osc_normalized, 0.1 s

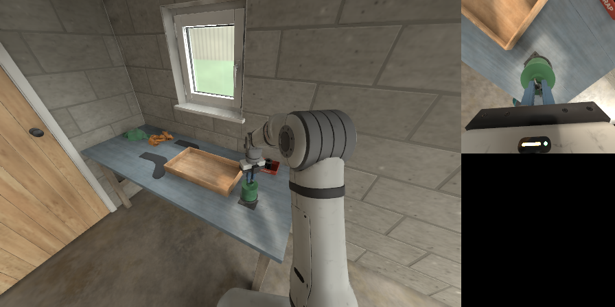R 572 141 181, 1 1 -100, 47 -88 0, 14. Base. Camera 11 162 727, 81 11 -58, 14 -99 0

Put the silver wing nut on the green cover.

[-0.001, -0.002, 0.000, -0.002, -0.003, -0.169, 0.13, 0.000, 0.000, 0.000]
